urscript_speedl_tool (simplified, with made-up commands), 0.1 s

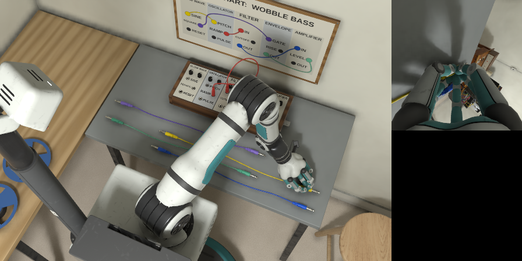R 349 1527 599, 58 70 -41, 12 -57 -81, 4, tips 0 -12 146, 7 -4 144, 5 7 144, -5 7 144, -17 3 147. Base. Camera 2347, -3 88 48, 100 3 0

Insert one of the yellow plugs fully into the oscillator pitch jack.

speedl(in_tool([0.016, 0.024, -0.025, 0.00, 0.00, 0.00]), a=5)
rq_move(251)
set_thumb([0.000, 0.000, 0.000])
set_index([0.000, 0.000, 0.000])
set_middle([0.000, 0.000, 0.000])
set_ring([0.001, 0.009, 0.009])
set_little([0.000, 0.000, 0.000])
set_base([0.000, 0.000, 0.00])
